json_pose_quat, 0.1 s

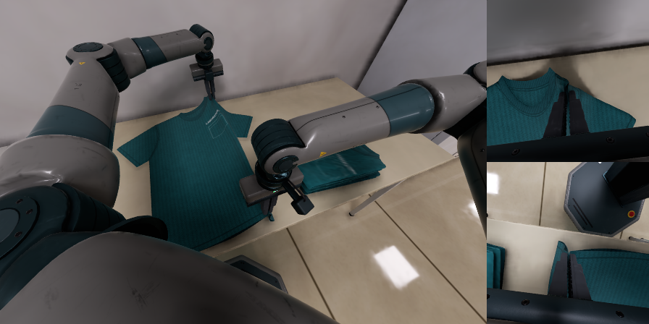R 322 53 100, 3 -4 -100, -72 70 -5, 4. L 750 497 99, 17 11 -98, 72 -69 5, 6. Base. Head 25 52. Camera 124 34 560, 55 26 -79, 42 -91 0
{"right": {"position": [0.322, 0.053, 0.100], "rotation": [0.004, -0.389, 0.921, -0.023], "gripper": 0.004}, "left": {"position": [0.750, 0.497, 0.099], "rotation": [0.015, -0.914, -0.393, -0.100], "gripper": 0.006}, "base": [0.000, 0.000, 0.000], "head": [0.435, 0.908]}

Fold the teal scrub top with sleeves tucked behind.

{"right": {"position": [0.321, 0.053, 0.149], "rotation": [0.004, -0.393, 0.919, -0.037], "gripper": 0.001}, "left": {"position": [0.745, 0.501, 0.149], "rotation": [0.007, -0.911, -0.397, -0.108], "gripper": 0.007}, "base": [0.000, 0.000, -0.001], "head": [0.434, 0.908]}
